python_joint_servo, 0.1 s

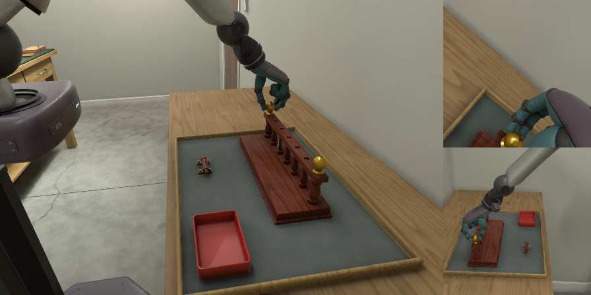R joints -25 45 -13 92 8 8 7, 640 151 987, -1 0 -100, 100 7 -1, 17, tips 16 31 123, 24 63 124, 6 63 125, -10 43 56, -22 42 51. Torso joints 781. Base. Camera 393 -567 1265, 13 87 -48, 99 -16 -2
arm.servo_j([-0.433, 0.780, -0.235, 1.612, 0.133, 0.138, 0.120])
arm.gripper.move(0.017)
arm.move_thumb(0.016, 0.031, 0.123)
arm.move_index(0.024, 0.063, 0.124)
arm.move_middle(0.006, 0.063, 0.125)
arm.move_ring(-0.010, 0.043, 0.056)
arm.move_little(-0.022, 0.042, 0.051)
torso.move(0.781)
base.move(0.000, 0.000, 0.000)

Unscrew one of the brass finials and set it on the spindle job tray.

arm.servo_j([0.005, 0.797, 0.258, 1.591, 0.084, 0.152, -0.405])
arm.gripper.move(0.002)
arm.move_thumb(0.018, 0.058, 0.112)
arm.move_index(0.022, 0.049, 0.120)
arm.move_middle(0.006, 0.050, 0.119)
arm.move_little(-0.021, 0.041, 0.052)
